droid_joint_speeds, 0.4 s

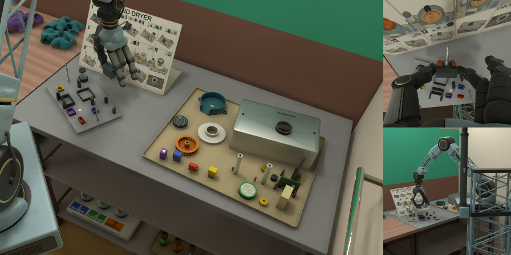R joints -56 41 -8 96 11 44 110, 497 553 956, -4 2 -100, 39 -92 -3, 44, tips 0 -36 176, 30 95 176, 0 32 178, -30 99 175. Torso joints 551. Base. Camera 196 -561 1823, 37 59 -72, 89 -44 9

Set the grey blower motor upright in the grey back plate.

[0.45, -0.09, 0.37, 0.18, 0.09, -0.14, -0.88, 0.81, 0.000, 0.000, 0.000, 0.000, 0.000, 0.000, 0.000, 0.000, 0.000, 0.000, 0.000, 0.000, 0.000, 0.000, 0.000, 0.000]
